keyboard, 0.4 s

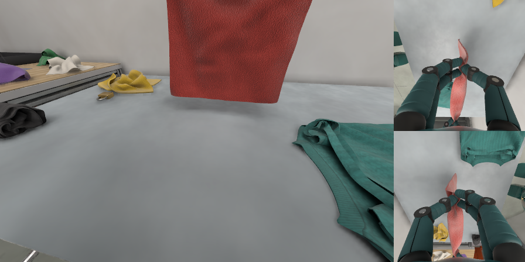R 183 -110 290, -1 100 1, -17 1 -98, 0, tips 0 -12 144, 12 0 145, -12 1 147. L -48 -115 348, 2 100 2, 19 -2 98, 0, tips 0 12 144, 12 -2 146, -12 -2 145. Base. Head 14 36. Camera 342, 0 58 81, 100 0 0

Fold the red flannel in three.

R> a1 r41 L> r41
